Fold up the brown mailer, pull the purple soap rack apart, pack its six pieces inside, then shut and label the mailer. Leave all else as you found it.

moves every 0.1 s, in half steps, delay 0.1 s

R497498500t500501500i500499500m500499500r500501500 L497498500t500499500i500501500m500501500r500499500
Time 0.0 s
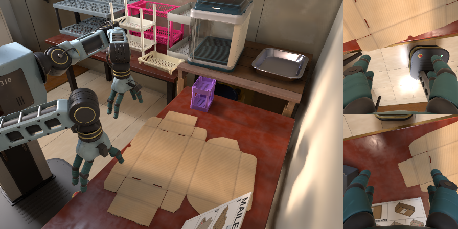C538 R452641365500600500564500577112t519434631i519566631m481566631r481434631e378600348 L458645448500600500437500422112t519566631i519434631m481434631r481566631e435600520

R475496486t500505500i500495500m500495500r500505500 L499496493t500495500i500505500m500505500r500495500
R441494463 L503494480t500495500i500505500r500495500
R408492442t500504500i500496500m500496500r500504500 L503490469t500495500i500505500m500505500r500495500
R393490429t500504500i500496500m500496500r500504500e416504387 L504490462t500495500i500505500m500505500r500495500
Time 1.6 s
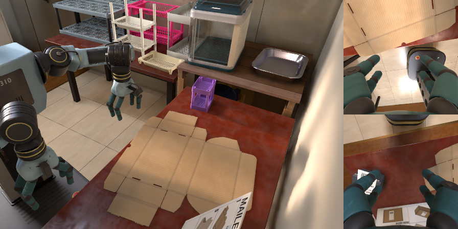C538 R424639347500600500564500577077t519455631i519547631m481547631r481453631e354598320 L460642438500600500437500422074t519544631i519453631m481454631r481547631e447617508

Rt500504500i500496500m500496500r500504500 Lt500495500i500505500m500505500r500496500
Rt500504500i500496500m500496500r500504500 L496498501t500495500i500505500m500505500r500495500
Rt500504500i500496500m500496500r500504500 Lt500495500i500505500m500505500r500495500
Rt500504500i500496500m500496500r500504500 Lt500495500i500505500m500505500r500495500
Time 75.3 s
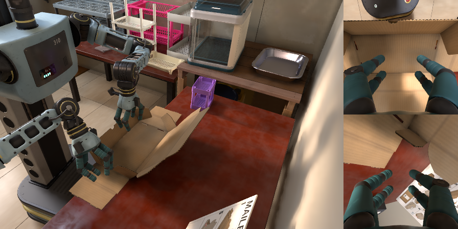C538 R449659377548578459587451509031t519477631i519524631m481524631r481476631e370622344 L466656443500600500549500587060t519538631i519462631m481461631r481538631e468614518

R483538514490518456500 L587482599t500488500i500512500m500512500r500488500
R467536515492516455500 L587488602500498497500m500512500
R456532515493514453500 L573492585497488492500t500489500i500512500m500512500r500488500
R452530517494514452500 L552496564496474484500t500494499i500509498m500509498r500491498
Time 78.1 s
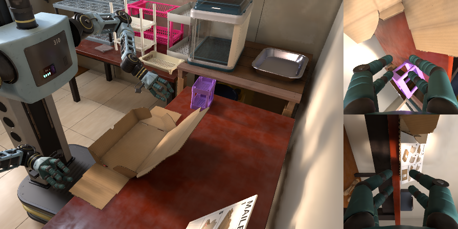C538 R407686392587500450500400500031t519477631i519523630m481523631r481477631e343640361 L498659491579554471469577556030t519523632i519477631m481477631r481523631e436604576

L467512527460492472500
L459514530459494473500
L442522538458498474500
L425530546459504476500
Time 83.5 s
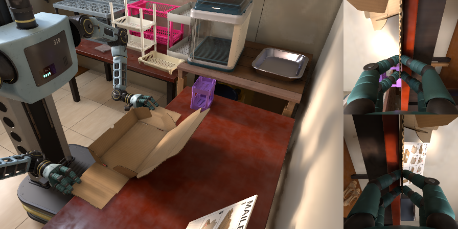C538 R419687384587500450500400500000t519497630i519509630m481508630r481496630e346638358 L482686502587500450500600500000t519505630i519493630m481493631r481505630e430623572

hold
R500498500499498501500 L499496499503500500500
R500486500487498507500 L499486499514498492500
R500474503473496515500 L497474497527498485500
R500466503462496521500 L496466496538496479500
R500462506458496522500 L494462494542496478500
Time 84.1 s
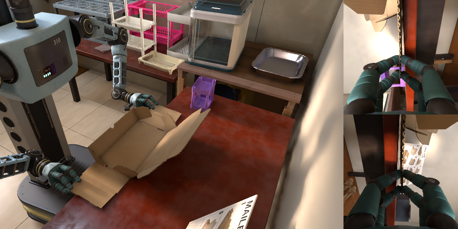C538 R419684384587500451506401509000t519497630i519509630m481508630r481496630e346637357 L482684502587500451505599509000t519505630i519493630m481493630r481505630e430622573

R503458508455496522500 L493458490544498476500
R506456514455498522500 L493454487543500475500
R508454517456498524500 L492452483544500473500
R508454520456498524500 L490452482544500473500
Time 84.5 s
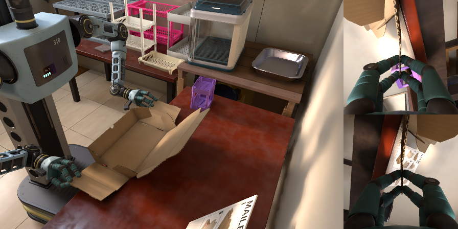C538 R419677385588500452519408534000t519497630i519509630m481508630r481496630e345634354 L482677501588501452518592534000t519505630i519493630m481493630r481505630e430618575

R510454521456498524500e507494493 L489454477543500475500
R511456525458498522500 L486456474543500475500
R513458527458498522500 L486458472543500475500
R514460528456498524500 L485458470543498475500
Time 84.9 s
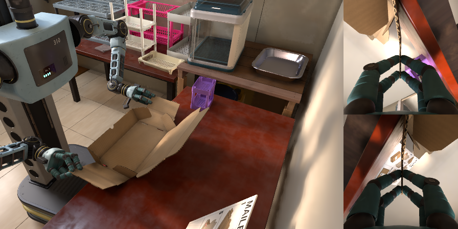C538 R421670388588500452530422555000t519497630i519509630m481508630r481496630e346633353 L480670497588500452530578556000t519505630i519493630m481493630r481505630e430615576

R515464533456498524500 L483462469543498475500
R517468534456498524500 L483464466543500475500
R518470535456498524500 L482468465544500476500
R518472535457498525500 L480470463544500476500
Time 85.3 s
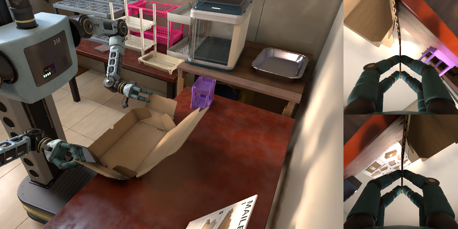C538 R424664393588499452540444573000t519497630i519509630m481508630r481496630e347635355 L477664492588500452539556573000t519505630i519493630m481493630r481505630e430614577

R520476537459498524500 L479474462543500475500
R518478538459498524500 L479478462543500475500
R520482540459500524500e523530523 L477482460543500475500
R520484540457500525500 L477484460544500476500
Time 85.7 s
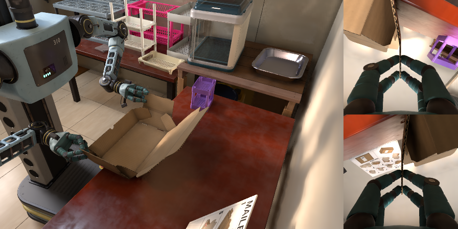C538 R427660399588499452545470584000t519497630i519509630m481508630r481496630e349639358 L474659486588500452545530584000t519505630i519493630m481493630r481505630e430616576

R521486541457500525500 L479488459542500478500
R520490537459498524500t500527480i500459465r500538466 L479490462540500477500e509532480
R513492527472498517500 L485494470528500483500
hold
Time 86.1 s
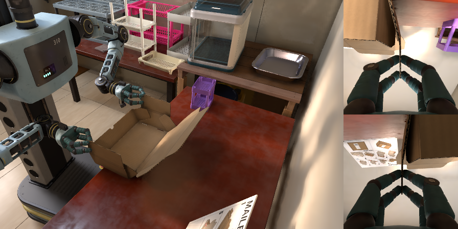C538 R431657406588499453548500588000t519497630i519509630m481508630r481496630e354645363 L470657479588501453547500588000t519505630i519493630m481493630r481505630e431622572

R501498504
L499500499
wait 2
R506500514487500510500 L492500486514500492500
R514500528472500517500 L485500473528500483500
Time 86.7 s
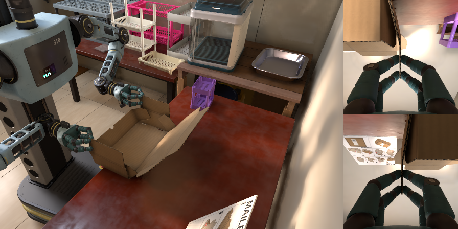C538 R431657407588499453547502588000t519497630i519509630m481508630r481496630e354646363 L470657478588501453547497588000t519505630i519493630m481493630r481505630e431622572

R520500540460500523500 L479500462540500477500
R521500538460500523500 L479502462540500477500t499473481i500540465m500540464
R514500528472500517500 L483502472528500483500
hold
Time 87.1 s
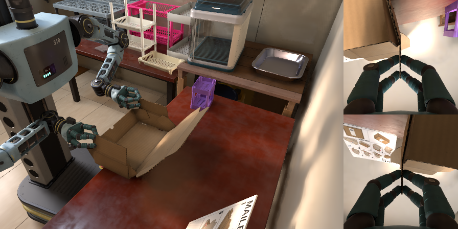C538 R434657413588499453546526585000t519497630i519509630m481508630r481496630e357650369 L467657473588501453546474585000t519505630i519493630m481493630r481505630e431629568

hold
L499500499
hold
hold
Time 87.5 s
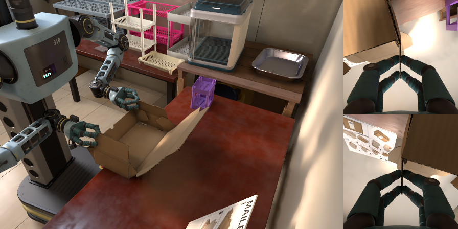C538 R435657414588499453545531584000t519497630i519509630m481508630r481496630e357650370 L466657471588500453545469584000t518505630i519493630m481493630r481505630e431630567

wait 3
R499500499503502500500 L500500500497500500500
R494500489514502494500 L504500510486500506500
R489498480530502487500 L510498518472500514500
R486498472538500482500e489480475 L513498527462500518500
R485498467544500479500e487476470 L517500528458500522500
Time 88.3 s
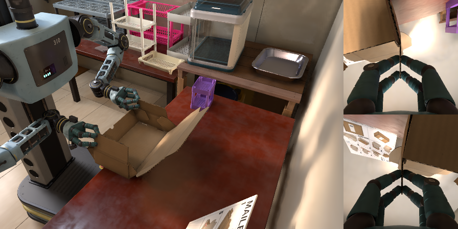C538 R434657413588499453546524585000t519497630i519509630m481508630r481496630e357650369 L467657473588500453546476586000t518505630i519493630m481493630r481505630e431628568

R492500449544500479500 L527502516456500521500
R500504426544500479500 L540504500456500524500
R509506407544502479500 L550508485455500522500
R510508397544502479500 L555510476456500524500
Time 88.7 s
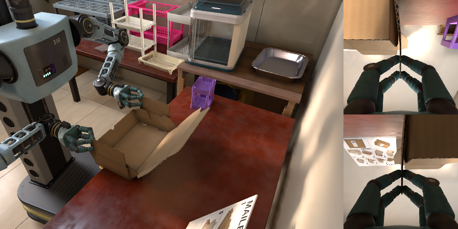C538 R433657403588499453547493588000t519497630i519509630m481508630r481496630e353641359 L472657475588500453547507588000t518505630i519493630m481493630r481505630e432625570

R513510394544502479500t500527481i500459464m500460465 L557514472455500522500
R513514391544500479500 L558518470458500522500
R516518391544500479500 L558520468458500522500
R514520395542500480500t500521487i500466476m500467477r500531477 L554518469459500521500t500479487i500533476m500533475r500469477e520524469
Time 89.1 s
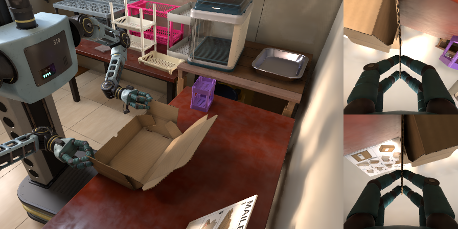C538 R435659387588499453545468584000t519497630i519509630m481508630r481496630e350633352 L480659471588500452545532583000t518505630i519493630m481493630r481505630e434627567

R510514425531500486500t500508496i500487494m500487494r500512494 L540512477470500515500t500492497i500513494m500513494r500488494
Rt500499500i500501500m500501500r500499500 L521506487t500501500i500499500m500499500r500501500
Rt500497500i500503500m500503500r500497500 Lt500503500i500497500m500497500r500503500
Rt500496500i500505500m500505500r500496500 Lt500504500i500495500m500495500r500504500
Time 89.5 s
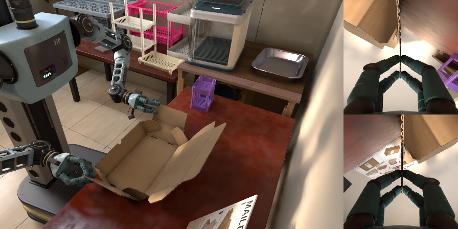C538 R437662373588500453540448576000t519495631i519510631m481509630r481495630e348624347 L488661467588500452541551575000t518506631i519492631m481492631r481507631e436630564

Rt500486500i500511500m500512500r500487500 Lt500512500i500489500m500489500r500512500
Ri500509500m500510500 Lm500491500
Rt500492500i500504500m500504500 Lt500507500i500494500r500507500
hold
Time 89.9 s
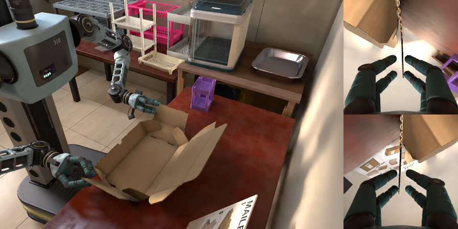C538 R437662373588500453540448575020t519483631i519519631m481519630r481485631e348624346 L488661467588500452541552575018t518517631i519483631m481483631r481517631e436630563

hold
hold
Rm500500501r500500501
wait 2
R496500501 L496500501
R477500511 L477500511
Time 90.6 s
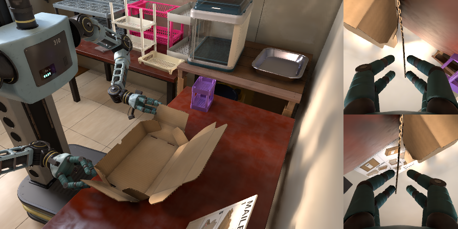C538 R437662373588500453541448575022t519481631i519519631m481519631r481480631e348624346 L488661467588500452541552575022t518519631i519481631m481481631r481519631e436630563

R456500524 L456500524
R440498534 L439498532
R438498534 L438498534
R456500524 L456498524
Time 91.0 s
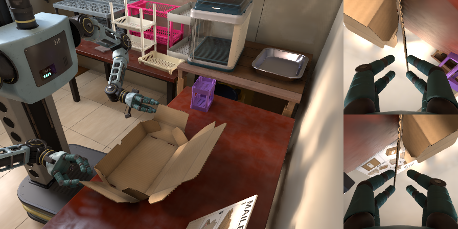C538 R432662376588500453541448575022t519481631i519519631m481519631r481481632e346623347 L482661470588500452541552575022t518519631i519481631m481481631r481519631e434629566

hold
hold
hold
hold
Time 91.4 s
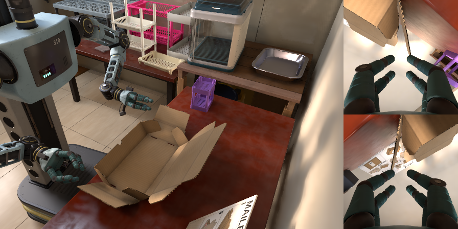C538 R426662379588500453541448575022t519481631i519519631m481519631r481481631e345624348 L477661473588500452541552575022t518519631i519481631m481481631r481519631e432628568

L497500500
L497502500
L494502500
hold
hold
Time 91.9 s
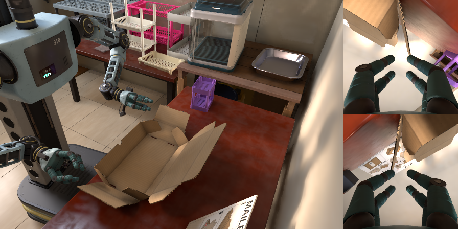C538 R426662379588500453541448575022t519481631i519519631m481519631r481481631e345624348 L476661473588500452541552575022t518519631i519481631m481481631r481519631e432628568

hold
hold
R510478513493500507500t500497501i500503501m500503500r500497500 L492456489508500497500t500503500i500497500m500497500r500503500
R525462523486500514500e517504497 L490420476518500496500
R549464521484498524500t500497500i500502500 L503418458528500500500
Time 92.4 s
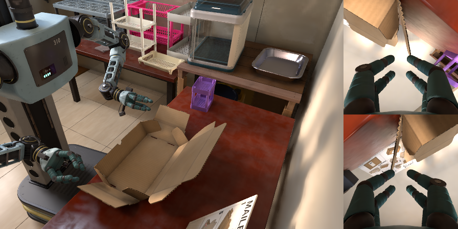C538 R426661379588501453541449576023t519481631i519520631m481520631r481480632e345624348 L476660473588500452541551576023t518520631i519480631m481480631r481520631e432628568

R569480513484498530500 L524448445534500503500
R585488500486496537500 L543474438540502509500
R593486492487496541500 L550482439541504513500e550514453
R593480486489494545500 L548478446542506514500
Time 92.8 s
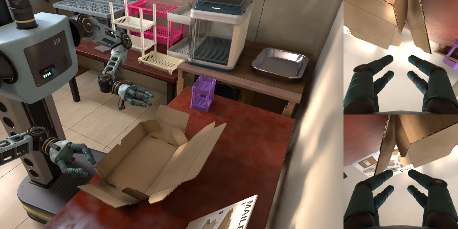C538 R439657381587512453548466580028t519478631i519522631m481522631r481478632e352626347 L480650463588512454540534585028t518522631i519478631m481478631r481522631e438630563

R593478483490492547500 L543474452542508517500
R591474483490490547500 L540474455542510517500
R585472483491488545500 L538480456542512520500
R564472482500490545500 L531490466538510524500
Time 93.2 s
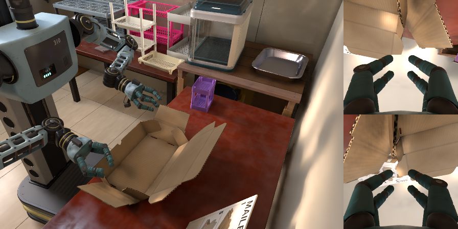C538 R453655379584529454552482584028t519478631i519522631m481522631r481478632e358626346 L487647456585529455541519589028t518522631i519478631m481478631r481522631e445629557

R540476480507492544500 L521502479532508530500
R513478482514494542500 L510510490530506535500
R500484483517496542500 L507514496527504538500
R506494483518496544500e523470486 L506516497525504540500
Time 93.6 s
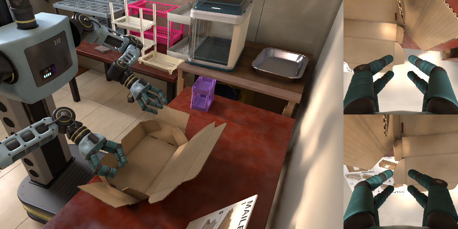C538 R461651376576551459551494586028t519478631i519522631m481522631r481478632e366623344 L491647451576551459543507590028t518522631i519478631m481478631r481522631e452627550

R520506480518496544500e537480494 L506518497525504540500
R534514477518496544500 L506518497525504540500
R541518479520496542500 L506518497525504540500
R545520478520494542500 L506518497524504541500
